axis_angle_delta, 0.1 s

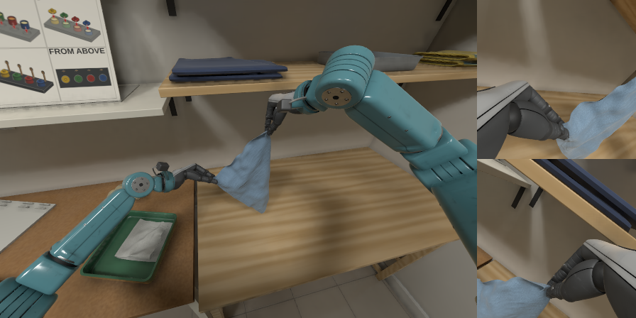R 528 -187 417, 24 15 -96, 97 4 25, 0, tips 12 43 125, 16 52 126, 6 45 63. L 545 -15 236, -25 -89 -38, -97 20 16, 0, tips 15 -41 126, 16 -54 126, 6 -45 63. Base. Head -12 38. Camera 147 -18 632, 77 -16 -62, -21 -98 0

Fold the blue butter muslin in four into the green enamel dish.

right position: 0.5 -1.3 -0.9; rotation: 0.90 0.11 0.42 1.8; thumb: 0.8 3.2 -1.6; index: 0.7 -3.3 -1.8; middle: 0.0 0.0 0.0
left position: 0.3 0.5 1.1; rotation: 0.80 -0.57 0.19 6.4; thumb: 0.4 -3.5 -1.6; index: 0.7 3.5 -1.8; middle: 0.0 0.0 0.0
base: 0.0 0.0 0.0
head: -0.2 0.0
